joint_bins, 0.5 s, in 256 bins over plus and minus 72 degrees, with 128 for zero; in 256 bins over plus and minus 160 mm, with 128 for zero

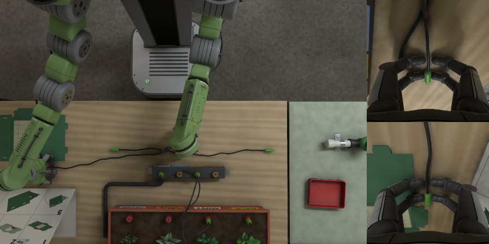R joints 25 31 29 38 41 -121 14, 583 -438 -2, 0 0 -100, 100 4 0, 9, tips 18 -13 131, 18 11 130, -18 13 131, -18 -13 131. L joints -13 -23 76 50 47 -130 84, 466 112 -2, 0 1 -100, -91 -42 0, 9, tips 19 14 131, 18 -11 131, -18 -13 132, -18 14 132. Torso joints 676. Base. Camera 420 132 1183, -2 -2 -100, 0 100 -2

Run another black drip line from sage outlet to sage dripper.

128 128 128 128 128 128 128 0 128 133 128 128 123 128 128 130 128 128 126 129 128 128 128 128 128 128 128 0 128 123 128 128 133 128 128 128 128 128 128 128 128 128 128 128
